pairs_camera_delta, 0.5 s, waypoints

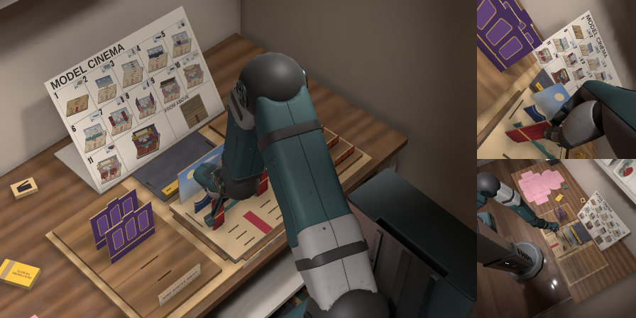R -48 81 1632, 17 49 86, -65 -60 47, 0, tips 16 38 124, 17 51 125, 6 45 62. Base. Camera 1380, 0 -69 -73

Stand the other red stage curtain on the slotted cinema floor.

position x=+1 y=+2 z=+2 rotation rx=+0.0 ry=-0.1 rz=+0.0 thumb thumb_x=+0 thumb_y=-1 thumb_z=+0 index index_x=+0 index_y=+1 index_z=+0 middle middle_x=+0 middle_y=+0 middle_z=+0
